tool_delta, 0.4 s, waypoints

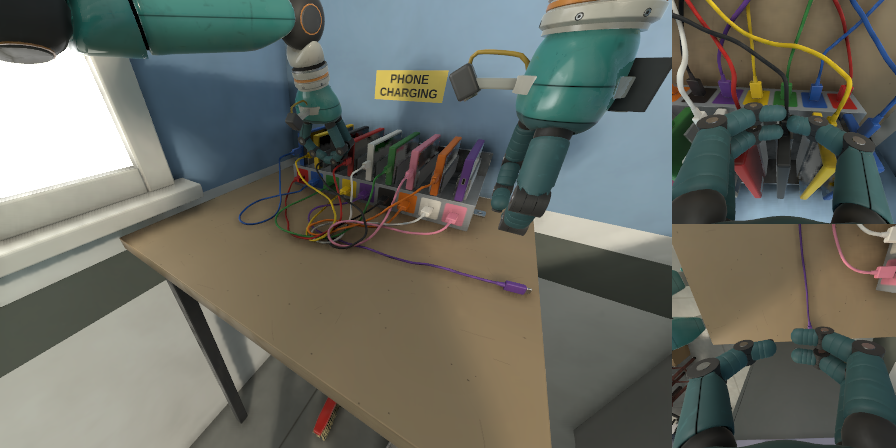R 171 126 209, 0 100 0, 54 0 84, 14, tips 0 -16 129, 12 15 131, -12 15 131. L -16 164 515, 16 96 23, -84 0 55, 1, tips 0 11 130, 12 -6 130, -12 -8 131. Base. Head 29 32. Camera 252, 0 53 85, 100 0 0

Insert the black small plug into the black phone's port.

R473454478501501500499t500500500i500500500m500500499 L500500500500500500515t500506500i500489500m500491500 B500500500
